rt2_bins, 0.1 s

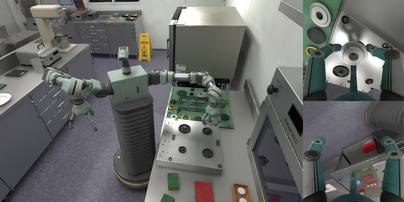R 417 -346 352, 0 0 -100, 0 100 0, 142, tips 0 -82 147, 71 41 147, -71 41 147. L 508 443 144, 0 0 -100, 89 46 0, 67, tips 0 41 146, 36 -20 146, -36 -21 146. Base. Camera 1297 -248 1080, -76 26 -60, 35 93 -5

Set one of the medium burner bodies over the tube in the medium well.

0 128 128 128 128 128 128 0 128 128 128 128 128 128 128 128 128 130 126 125 128 128 128 163 128 128 128 128 128 128 128 128 128 128 128 128
